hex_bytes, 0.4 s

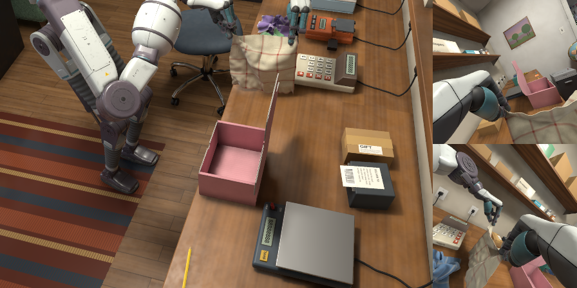R 51 749 1160, 44 85 -28, 72 -52 -45, 0, tips 14 54 151, 29 59 154, 9 55 79. L 254 748 1116, -10 84 -53, -6 53 85, 0, tips 11 -53 152, 28 -57 153, 9 -56 79. Base. Camera 1743, 0 75 66, 100 0 0

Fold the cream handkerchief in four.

6707C59517F97E67F0FF780080080080080080080080080083E74D9FD800800800FFF800800800800800800800800800800800800
